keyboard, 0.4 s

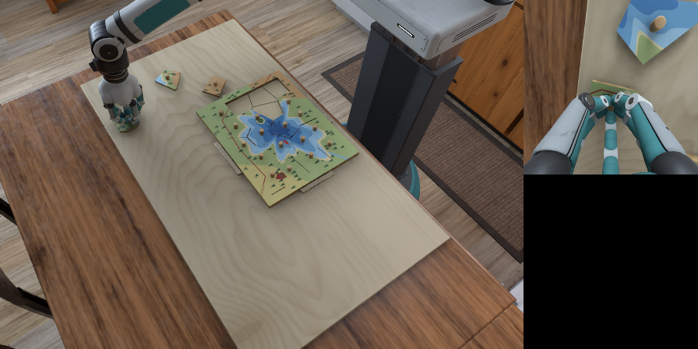R -379 870 738, -10 99 -3, 99 9 -10, 7, tips 0 -12 147, 11 -4 147, 7 9 147, -7 10 147, -11 -4 146. Base. Camera 907, -1 85 53, 100 1 0

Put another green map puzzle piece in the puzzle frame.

> d6 r22 w1 x7
